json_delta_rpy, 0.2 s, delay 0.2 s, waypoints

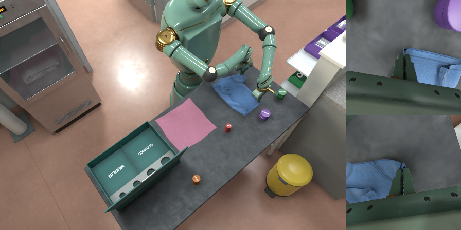R 354 148 55, 1 7 -100, 40 91 7, 4. L 561 90 26, 1 4 -100, 0 -100 -4, 3. Base. Camera 981 -820 1398, -43 26 -86, 62 78 -8

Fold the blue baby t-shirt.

{"right": {"position": {"x": 3.1, "y": -28.1, "z": 30.0}, "rotation": {"roll": 3.6, "pitch": -1.2, "yaw": 10.2}, "grip": 0.05}, "left": {"position": {"x": -0.6, "y": -7.2, "z": 8.0}, "rotation": {"roll": 2.2, "pitch": -0.2, "yaw": 0.0}, "grip": 0.05}, "base": {"forward": 0.3, "left": 0.3, "turn_left": -0.1}}
